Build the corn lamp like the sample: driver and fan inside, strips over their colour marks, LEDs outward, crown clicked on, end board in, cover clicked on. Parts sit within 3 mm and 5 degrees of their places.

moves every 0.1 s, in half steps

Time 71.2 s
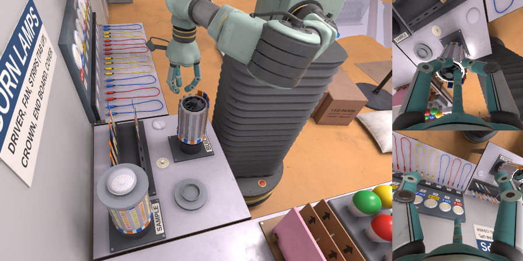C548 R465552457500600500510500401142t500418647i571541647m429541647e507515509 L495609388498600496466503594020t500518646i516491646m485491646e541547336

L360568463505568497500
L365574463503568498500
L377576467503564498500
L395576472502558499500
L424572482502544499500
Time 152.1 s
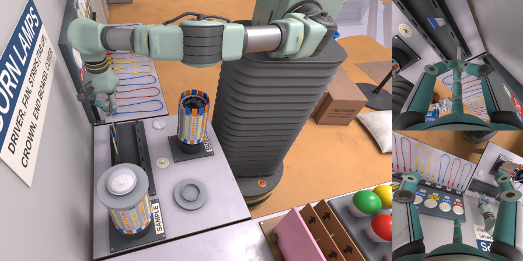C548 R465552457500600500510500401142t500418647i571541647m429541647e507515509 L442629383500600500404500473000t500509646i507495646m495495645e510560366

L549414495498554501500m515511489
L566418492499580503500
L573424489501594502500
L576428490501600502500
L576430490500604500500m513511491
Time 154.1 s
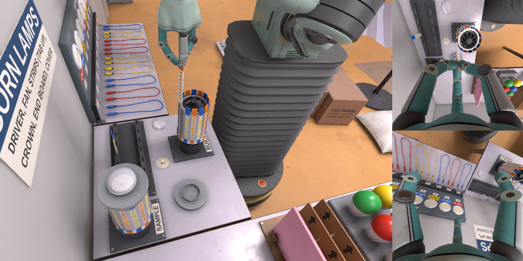C548 R465552457500600500510500401142t500418647i571541647m429541647e507515509 L499577374504600503571495570000t500509646i507496645m495496645e556527337

L521496499499518498500
L508502502i486512489m510513491
hold
hold
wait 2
L500502504498502501500
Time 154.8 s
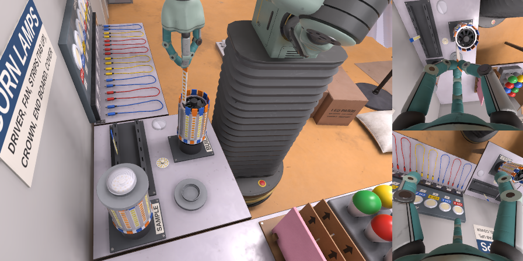C548 R465552457500600500510500401142t500418647i571541647m429541647e507515509 L500577373504600503575495566000t500509646i507496645m495496645e558527336

L500506504498504501500
L499514506t501484491m509513492
L500520504
L502530503
L504538502
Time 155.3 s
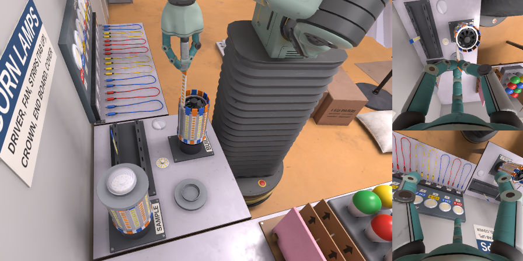C548 R465552457500600500510500401142t500418647i571541647m429541647e507515509 L499581374504600502576495565000t500509646i507496645m495496645e557528336

L504548502
L502556503
L502572503
L501584502
L501594502
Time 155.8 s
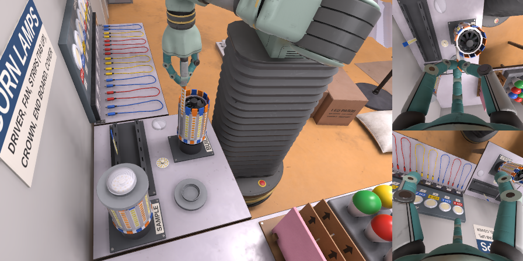C548 R465552457500600500510500401142t500418647i571541647m429541647e507515509 L500594374504600502576495565000t500509646i507496645m495496645e555535333

L502596503t501483490i487513489m508513492
L504588502
L504574502
L504552502
L502536503
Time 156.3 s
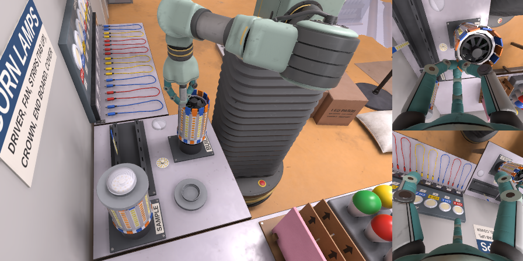C548 R465552457500600500510500401142t500418647i571541647m429541647e507515509 L500611374504600502576495565000t500509646i507496645m495496645e553544330

L502518503t501483490m507513493
L502510503
hold
hold
hold
Lt501487493i490509493m505510495
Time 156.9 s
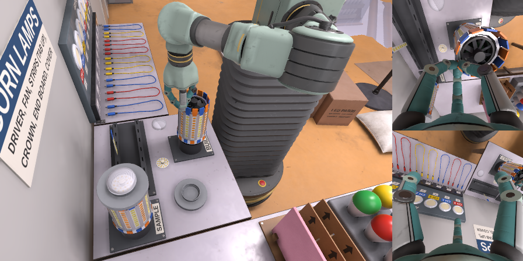C548 R465552457500600500510500401142t500418647i571541647m429541647e507515509 L499614374504600502576495565000t500509647i507496646m495496645e553545330

L503500501t500496498i497503498m502504499
Lt500501500i501500500m499500500
Lt500502500i502499500m498499500
Lt500503500i503499500m497499500
L502498503t500504500i503498500m496498500
Lt500508499i506496500m491496500
L502496503t500506500m492497501
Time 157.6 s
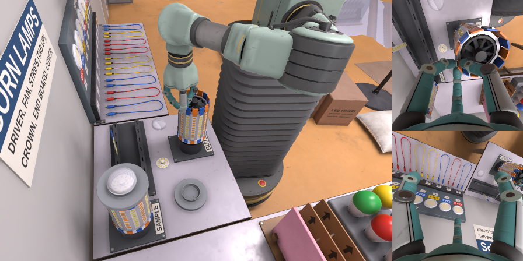C548 R465552457500600500510500401142t500418647i571541647m429541647e507515509 L500614374504600502576495565010t500514646i511494646m490493645e553545330

Lt500505500i504498501
L502494503i502499501
L501486502e498488504
L501474502t500499500
L497458499t500499500
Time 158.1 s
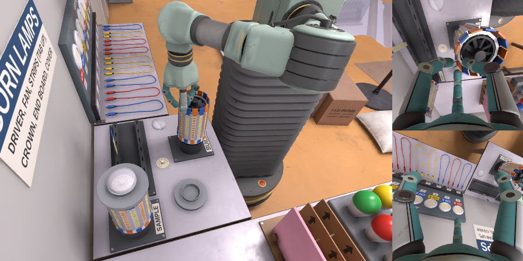C548 R465552457500600500510500401142t500418647i571541647m429541647e507515509 L499613374504600502576495565020t500519646i515491647m485491646e553544330

L483456499500496500500
L451470493499486503500
L416496487499476503500
L383522480497464502500
L365542474497454502500
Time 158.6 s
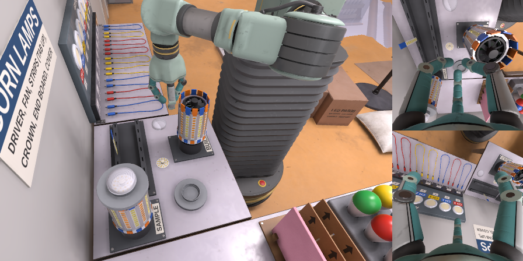C548 R465552457500600500510500401142t500418647i571541647m429541647e507515509 L488609372503600502569496573020t500518646i515491647m485491646e547542334

L357554472497450502500
L358560474498448504500
L361564475496448505500
L372568477496450505500
L390570480496456505500
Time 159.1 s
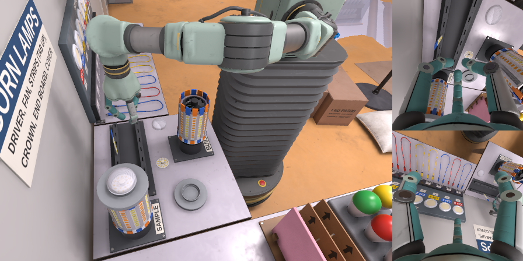C548 R465552457500600500510500401142t500418647i571541647m429541647e507515509 L459622366502600501539498592020t500518646i515491647m485491646e526550348

L418568486498466504500
L450562492498478504500
L477550498
L494534499
L501516502
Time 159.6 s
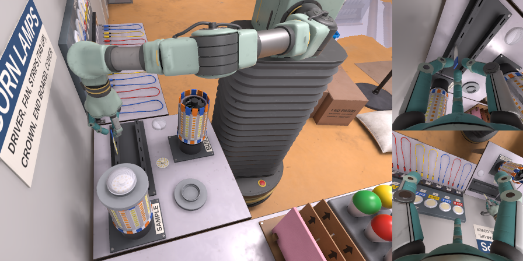C548 R465552457500600500510500401142t500418647i571541647m429541647e507515509 L448634363500600500524500597020t500518646i515491647m485491646e517560356

hold
L502500503
hold
hold
hold
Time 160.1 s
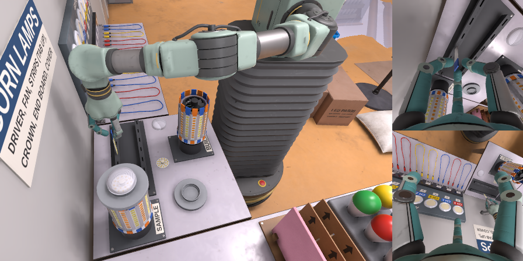C548 R465552457500600500510500401142t500418647i571541647m429541647e507515509 L448635363500600500524500597020t500518646i515491647m485491646e517560356

hold
hold
hold
L506496501
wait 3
Lt500498500i498501500m502501500
L504498502t500496500i496503500m504502500
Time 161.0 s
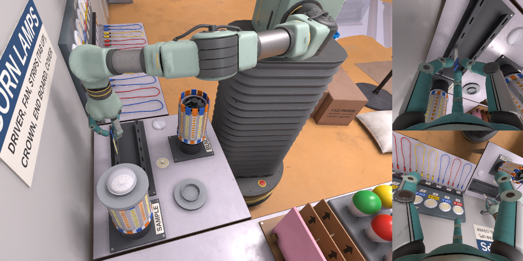C548 R465552457500600500510500401142t500418647i571541647m429541647e507515509 L448635363500600500524500597018t500517646i515491647m485492646e517560355

Lt500496500i496503500
Lt500496500i495503500m504502500
Lt500496500i495502500m504502500
L502496503t500496500i495502500m504502500
L502488503t500496500i495503500m504502500
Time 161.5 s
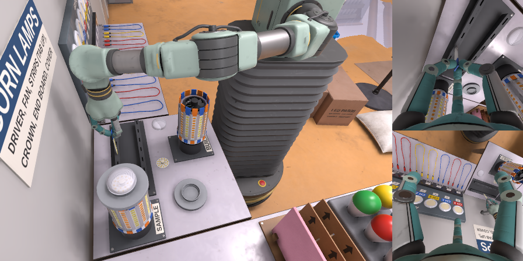C548 R465552457500600500510500401142t500418647i571541647m429541647e507515509 L448635363500600500524500597006t500511647i509495647m490494647e517560355

L502478503i499501499m501500500
L504456502t500495498i492505495m507504496
L507436503500496500500t500490494i485509489m514507491
L520422506500476500500t500486491i480512485m519510487
L536420512500450500500m516507490
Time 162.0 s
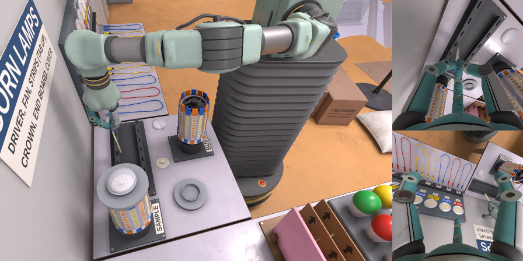C548 R465552457500600500510500401142t500418647i571541647m429541647e507515509 L449626364500600500518500598000t500508645i507495646m494498645e518556355

L547426515498426501500i481513487
L553434516498412501500m516505491
L553440516498404501500i481514487
L554442518500400500500t500488493i482514486
L553442516500400500500e531464482
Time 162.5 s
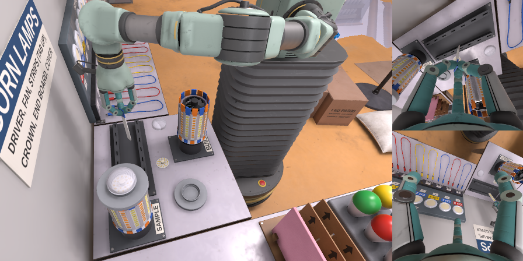C548 R465552457500600500510500401142t500418647i571541647m429541647e507515509 L459613366499600499457500590000t500508645i507495646m494498645e527547348

L554442518500400500500
L554444518497400499500
L554444518497398499500i482514486m516504491
L554444518497398499500
L553444516497400499500
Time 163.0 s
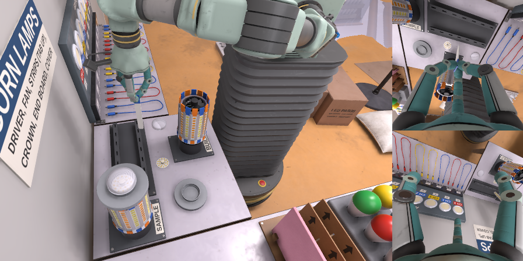C548 R465552457500600500510500401142t500418647i571541647m429541647e507515509 L469602369500600497409501541000t500508645i507495646m494498645e534539344

L554444518499400498500i482515486m516503491
L554444518499400498500
L554444518499400498500
L553444516499400498500
L553444516499400498500i482516486m517502491
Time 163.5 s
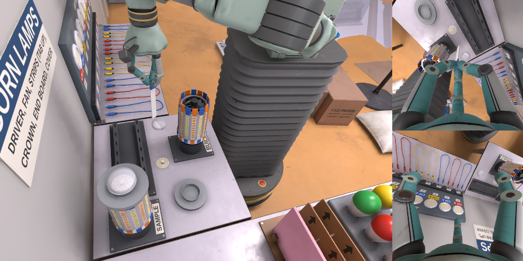C548 R465552457500600500510500401142t500418647i571541647m429541647e507515509 L480591372502600498404502472000t500508645i507495646m494498645e541535341

L554444518499400498500
L554444518499400498500
L554446518499400498500
L556446517501400497500i482516485m516501491
L556448517501402497500
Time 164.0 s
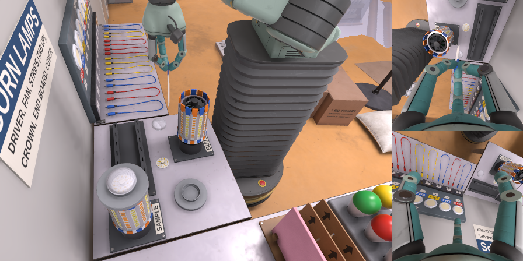C548 R465552457500600500510500401142t500418647i571541647m429541647e507515509 L491581375504600500445502417000t500508645i508496647m494498645e547532339

L553458516501420497500
L546472516499442498500m516500492
L531488511499466498500
L519498507e504496500
hold
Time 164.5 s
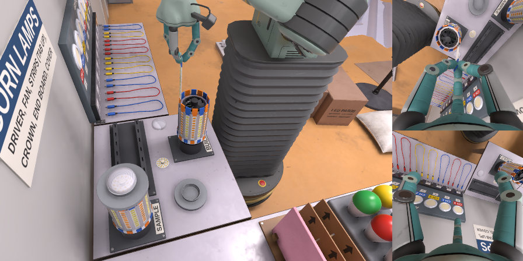C548 R465552457500600500510500401142t500418647i571541647m429541647e507515509 L498577377505600501476502403000t500508645i508496647m494498645e551531337

hold
L502500503
Lt501488493m516499492
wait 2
Lt501488494i481517484m515499493
hold
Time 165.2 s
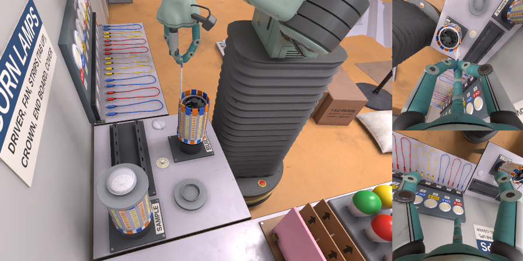C548 R465552457500600500510500401142t500418647i571541647m429541647e507515509 L498577378505600501476503403000t500508645i508496647m494498645e552530337

L501498502
hold
hold
L499500503t501488493m515498493
L499504503
L499512503
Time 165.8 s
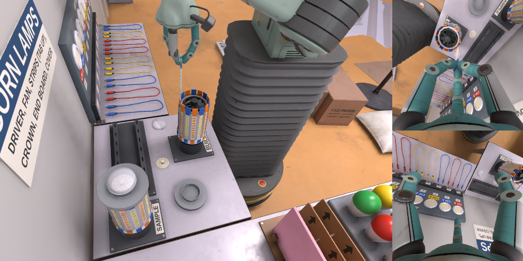C548 R465552457500600500510500401142t500418647i571541647m429541647e507515509 L497578377505600501476503403000t500507645i508496647m494497645e551531337

L501520502
L503530501
L503538501
L504548502503500501500
L502558503
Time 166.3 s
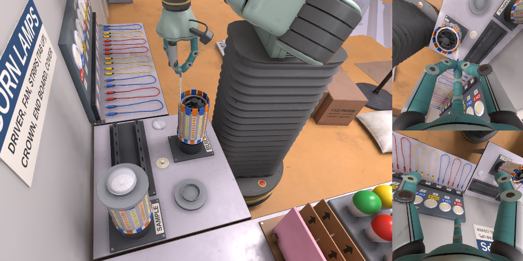C548 R465552457500600500510500401142t500418647i571541647m429541647e507515509 L497586377505600502476503403000t500507645i508496647m494497645e551534335

L502572503t501489493i481517483m514497494
L502584503
L501594502
L502594503
L504586502t501489493
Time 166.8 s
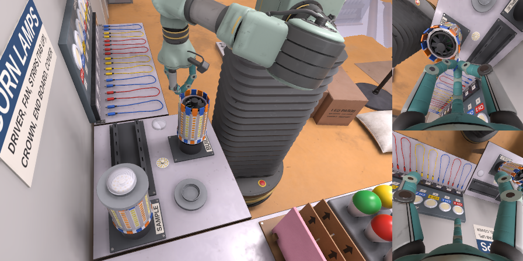C548 R465552457500600500510500401142t500418647i571541647m429541647e507515509 L497604377505600502476504403000t500507645i508496646m494497645e549544332

L504572502t501489493
L504554502t501489494
L501536502t501489494i480518483
L501518502t501489494
L501508502t501489494
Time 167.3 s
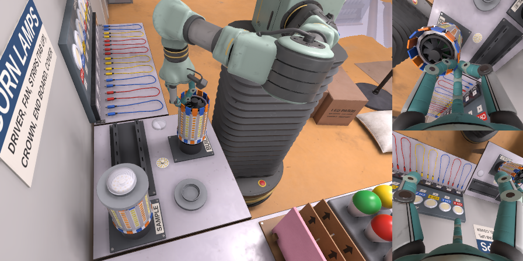C548 R465552457500600500510500401142t500418647i571541647m429541647e507515509 L497613377505600503476504403000t500507645i508496646m494497645e548550331

Lt501489494m513497495
Lt501489494
Lt502489494
Lt502489494
Lt502489494
Lt502489494
L502498503t501494497i489510493m506500498
Lt500500499i499500500m501500500
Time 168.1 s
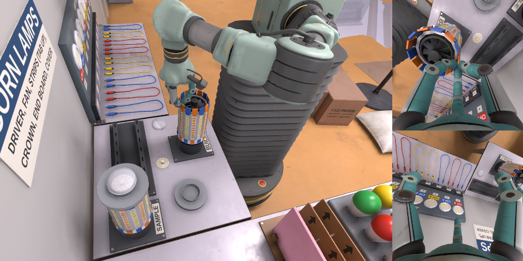C548 R465552457500600500510500401142t500418647i571541647m429541647e507515509 L497614377505600503476504403000t500508645i508495647m494497645e548550331

L502500503t500502500i501499500m499499500
Lt500503500i502499500m498498500
Lt500503500i503499499m497497500
Lt500506500i506497499m493495500
Lt500506500i506497499m492495500
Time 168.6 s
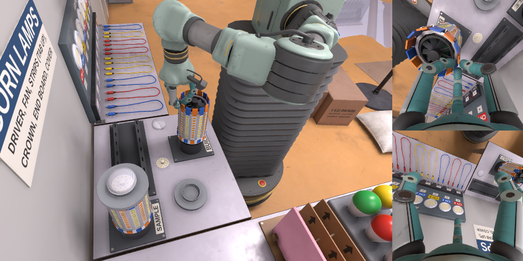C548 R465552457500600500510500401142t500418647i571541647m429541647e507515509 L497614377505600503476504403011t500514646i513493646m489494645e548551331

Lt500505501i504497500m494496501
L501496502t500505501i503498500m495497501
L501488502t500512501i509494500m490494501
L501478502t500519500i516491500m484490500
L504460500t500525500i522487500m478487500
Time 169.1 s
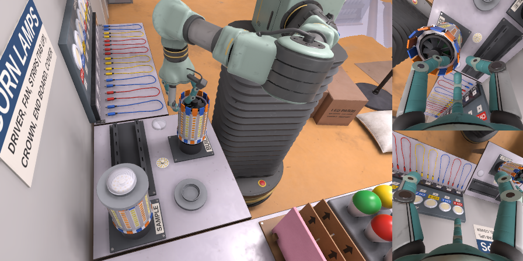C548 R465552457500600500510500401142t500418647i571541647m429541647e507515509 L497613377505600503476504403043t500530647i525485646m475486646e548550331

L506448491t500520500i519489500m481489500
L515456464498500501500i512493500
L523478431t500505500e550494478
L533512396
L538540374499498503500
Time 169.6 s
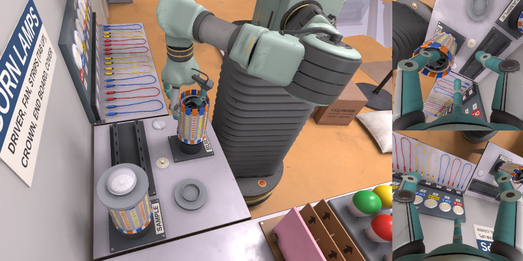C548 R465552457500600500510500401142t500418647i571541647m429541647e507515509 L501608366505600502476503403077t500547647i540477647m460477646e556548328

L543566366
L541582370498500504500
L538600384
L533614399496500505500
L529630418
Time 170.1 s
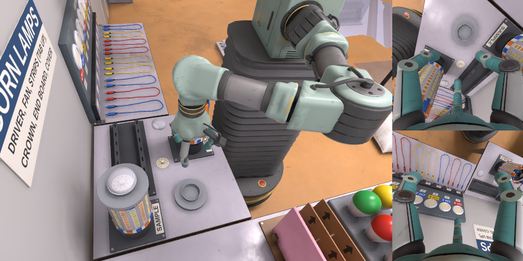C548 R465552457500600500510500401142t500418647i571541647m429541647e507515509 L508627341502600502476502403078t500547647i540477647m459477646e573561320

L522638434
L517634456498500504500
L511622472e491526501
L507596489498500504500e484520501
L505572497e479518501
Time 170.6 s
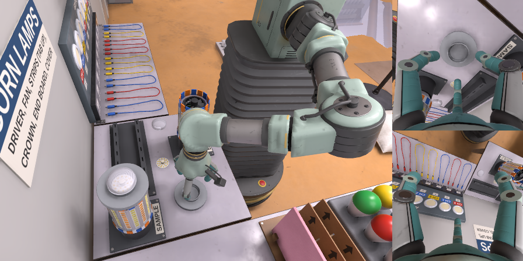C548 R465552456500600500510500401142t500418647i571541647m429541647e507515509 L510653333501600501476501403078t500547647i540477647m459477646e575569319

L503544501e487514501
L503524501e488510500
L501510502e491504501
Le493502500
hold
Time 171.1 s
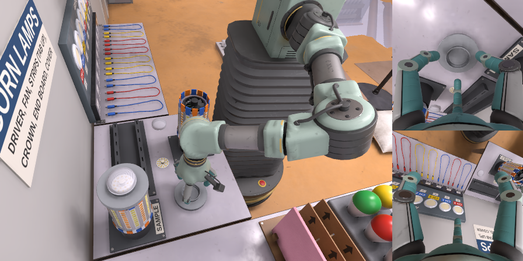C548 R465552457500600500510500401142t500418647i571541647m429541647e507515509 L510658332500600500476500403078t500547647i540477647m459477646e574570319

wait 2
L503500501
L503506501
L503518501
L501528502
L501532502
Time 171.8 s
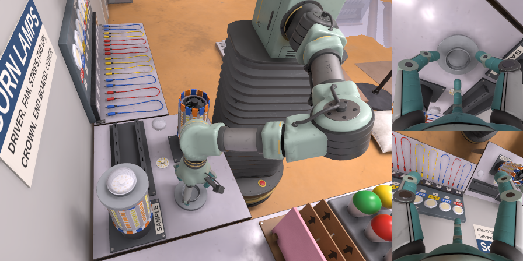C548 R465552457500600500510500401142t500418647i571541647m429541647e507515509 L510661332500600500476500403078t500547647i540477647m459477646e573571319

L501528502
L501518502
L503510501
hold
hold
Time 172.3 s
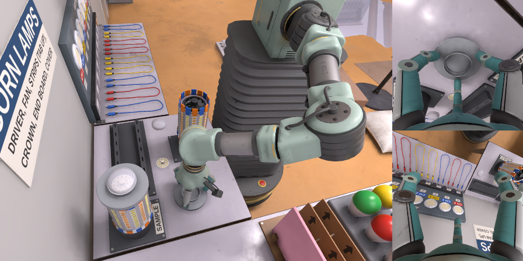C548 R465552457500600500510500401142t500418647i571541647m429541647e507515509 L510665332500600500476500403078t500547647i540477647m459477646e572573320

hold
Lt500496500i496502500m504502500
Lt500488500i490506500m510506500
Lt500488500i490506500m510506500
Lt500488500i490506500m510506500
Lt500497499i496502499m504502499
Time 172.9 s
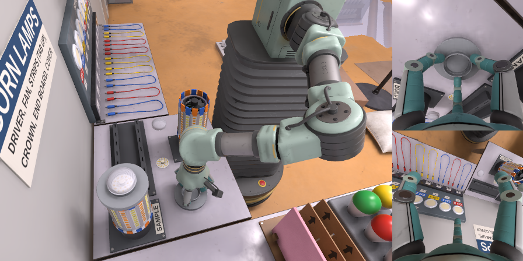C548 R465552457500600500510500401142t500418647i571541647m429541647e507515509 L510665332500600500476500403055t500535646i531482646m469482646e572573320

Lt500488496i485508495m515509495
Lt500478492i474515488m527516488
Lt500473489i468518483m532519483
L502494503i470518484
L502488503
L502474503
L502450503i470517485
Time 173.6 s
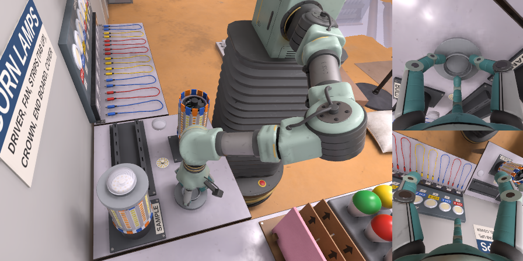C548 R465552457500600500510500401142t500418647i571541647m429541647e507515509 L510664332500600500476500403052t500533646i529483645m470482646e572572320

L500424504
L501390509
L500362514
L502344525
L501338535
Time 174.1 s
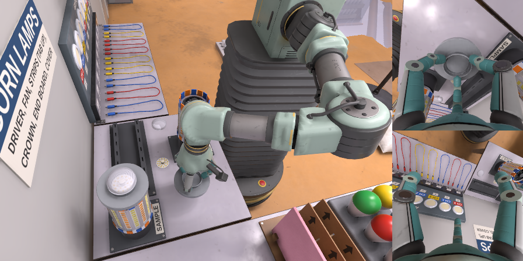C548 R465552457500600500510500401142t500418647i571541647m429541647e507515509 L510643334500600500476500403052t500533646i529483645m470482646e578568319

L502340548
L501344561e483452506
L500352578
L498362594
L498378613m530520484
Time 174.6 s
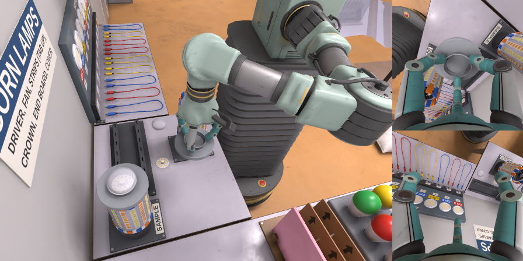C548 R465552457500600500510500401142t500418647i571541647m429541647e507515509 L510613346500600500476500403052t500533646i529483645m470482646e575559320

L498396627
L499418640
L498442643
L500476628e421462536
L499508603e434482527
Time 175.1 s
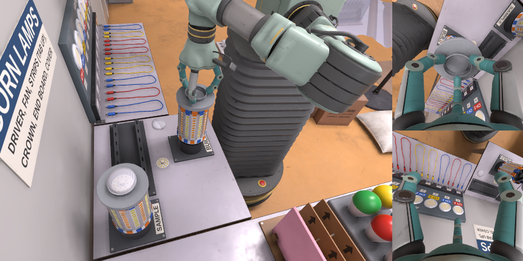C548 R465552457500600500510500401142t500418647i571541647m429541647e507515509 L509597373500600499476499403052t500533646i529483645m470482646e560548326

L501532566e456502516
L502542537e470514509
L502536515
L502522506
hold
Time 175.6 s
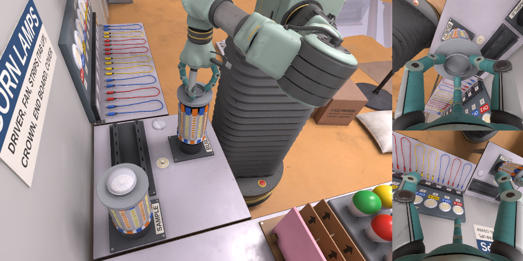C548 R465552456500600500510500401142t500418647i571541647m429541647e507515509 L509604381500600500476500403052t500533646i529483645m470482646e554549328

L502502503
hold
hold
hold
L502498499
L501500497
